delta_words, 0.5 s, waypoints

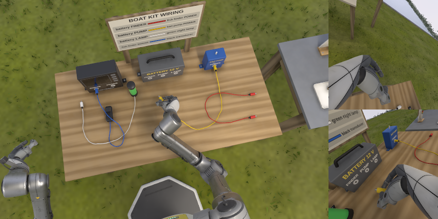R -14 1186 373, -60 68 42, 76 33 56, 1, tips 18 38 121, 19 61 123, 7 49 68, -11 47 60. L -572 1020 137, 22 50 84, 86 -50 7, 16, tips 16 -28 122, 18 -73 124, 7 -47 80, -11 -43 72. Base. Camera 1257, 0 97 26, 100 0 0

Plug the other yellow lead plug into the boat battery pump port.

R right 19 down 22 away 78 tipnear 9 cw 21 tipleft 7 close 1t503529486i506473482m500500500r500500500 L left 1 close 1t500499500i499500500m499500500r500501499 B500500500
